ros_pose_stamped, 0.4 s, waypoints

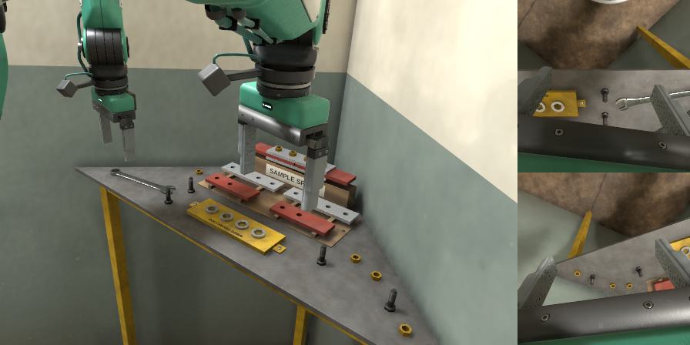R 375 -442 1158, 0 0 -100, 0 100 0, 110. L 346 26 1051, 0 0 -100, 0 100 0, 110. Base. Camera 47 -774 1403, 59 67 -45, 76 -65 4
right_pose: {position: {x: 0.3748, y: -0.4416, z: 1.1580}, orientation: {x: 0.000, y: -1.000, z: -0.001, w: 0.001}}
right_gripper: {position: 0.1100}
left_pose: {position: {x: 0.3460, y: 0.0265, z: 1.0510}, orientation: {x: 0.000, y: -1.000, z: -0.001, w: 0.001}}
left_gripper: {position: 0.1100}
base: {forward: 0.0000, left: 0.0000, turn_left: 0.000}

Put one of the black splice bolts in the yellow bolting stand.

right_pose: {position: {x: 0.3746, y: -0.4415, z: 1.1581}, orientation: {x: 0.000, y: -1.000, z: 0.000, w: 0.001}}
left_pose: {position: {x: 0.3460, y: 0.0266, z: 1.0511}, orientation: {x: 0.000, y: -1.000, z: -0.001, w: 0.001}}
base: {forward: 0.0089, left: -0.1077, turn_left: 0.084}
